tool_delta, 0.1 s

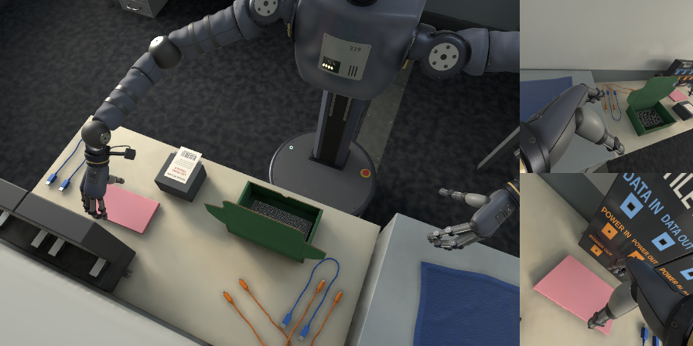R -486 1004 427, 0 100 0, -29 0 -96, 96, tips 16 -14 122, 21 107 123, 4 108 124, -13 109 121, -28 106 101. L 370 781 282, -68 67 30, 40 0 92, 96, tips 15 12 123, 21 -106 124, 4 -106 125, -12 -107 122, -28 -104 102. Base. Camera 1082, -3 89 45, 100 4 0

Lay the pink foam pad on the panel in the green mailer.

R505500511500500503500t499491495i500509495m500508495r501508495l500508494 L500500500 B500500500
